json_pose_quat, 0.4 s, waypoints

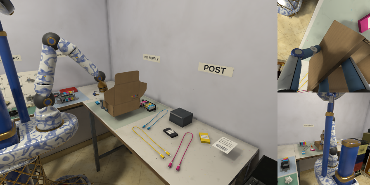R 434 -71 88, 19 1 -98, 98 2 19, 5, tips 0 -17 146, 6 5 146, -6 4 146. Base. Camera -20 -1016 602, 57 74 -36, 79 -61 0
{"arm": {"position": [0.434, -0.071, 0.088], "rotation": [0.067, 0.697, 0.710, 0.070], "gripper": 0.005, "thumb": [0.000, -0.017, 0.146], "index": [0.006, 0.005, 0.146], "middle": [-0.006, 0.004, 0.146]}, "base": [0.000, 0.000, 0.000]}

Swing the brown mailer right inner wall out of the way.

{"arm": {"position": [0.458, 0.089, 0.088], "rotation": [0.055, 0.555, 0.826, 0.083], "gripper": 0.000, "thumb": [0.000, -0.005, 0.141], "index": [-0.005, -0.003, 0.138], "middle": [0.007, -0.004, 0.138]}}
